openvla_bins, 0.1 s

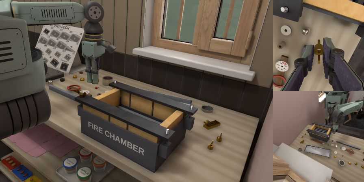R -167 -52 829, -6 91 41, -32 37 -87, 15. Base. Camera 463, 6 -91 -41

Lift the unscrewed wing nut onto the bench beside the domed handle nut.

124 132 129 129 104 117 0 128 128 128
